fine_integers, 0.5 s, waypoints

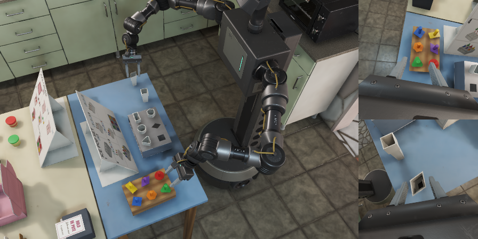R 591 -311 81, 15 55 -82, 97 -25 1, 55. L 621 436 186, 59 -1 -81, -3 -100 0, 57. Camera 819 1014 1501, -21 -53 -82, -94 35 2
59131,-31060,8056,-21269,-16514,-6795,5495,62082,43633,18626,29818,-424,9704,5701

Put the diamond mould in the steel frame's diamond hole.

59172,-31035,8384,-21308,-16475,-6803,2195,62076,43639,18626,29814,-443,9703,5701
